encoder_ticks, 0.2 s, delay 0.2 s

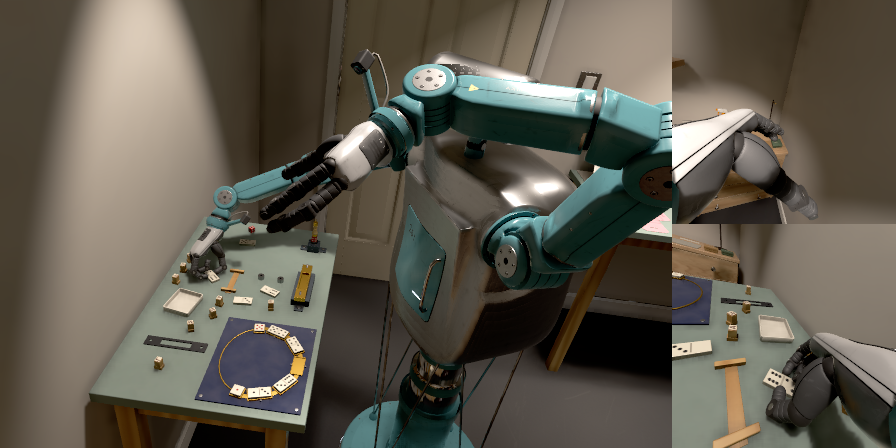R joints 59 42 -65 47 114 -49 -39, 574 -310 1, -17 35 -92, 90 44 0, 10, tips 17 28 106, 18 63 108, 6 44 74. L joints 9 146 31 116 91 -64 147, 493 276 583, 77 -25 -59, -33 -94 -3, 96, tips 15 12 123, 21 -106 124, 4 -106 125. Torso joints 319. Base. Camera 585 785 863, -26 -81 -52, -96 25 9
2714,2522,1313,2585,3348,1487,1608,10,17,28,106,18,63,108,6,44,74,2153,3713,2399,3368,3083,1316,3715,96,15,12,123,21,-106,124,4,-106,125,319,0,0,2048

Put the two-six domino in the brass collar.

2714,2522,1313,2584,3348,1487,1608,6,17,31,105,18,59,106,6,44,71,2153,3713,2400,3368,3083,1316,3715,96,15,12,123,21,-106,124,4,-106,125,319,0,0,2048
